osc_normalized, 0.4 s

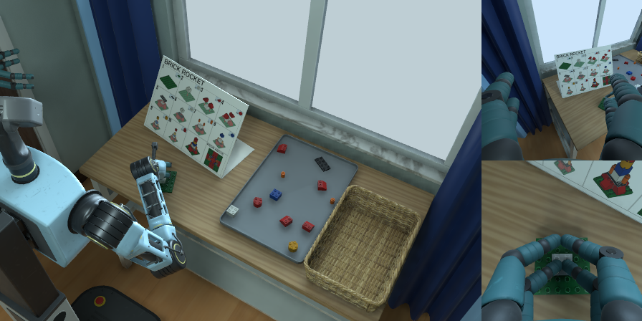R 488 -22 59, 58 26 -77, 42 -91 0, 0, tips 19 -8 128, 19 6 127, -19 7 128, -19 -7 128. L 346 341 461, 87 -40 -27, -43 -90 -6, 112, tips 19 66 131, 19 -66 131, -19 -66 131, -19 66 131. Base. Camera -340 -867 1467, 55 34 -76, 52 -85 0

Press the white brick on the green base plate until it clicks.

[0.001, -0.004, -0.029, 0.000, 0.000, 0.000, 0.93, 0.000, -0.025, 0.014, 0.000, 0.044, 0.028, 0.000, 0.049, 0.027, 0.000, -0.042, 0.027, 0.000, 0.000, 0.000, 0.000, 0.000, 0.000, -1.00, 0.000, 0.000, 0.000, 0.000, 0.000, 0.000, 0.000, 0.000, 0.000, 0.000, 0.000, 0.000, 0.000, 0.000, 0.000]
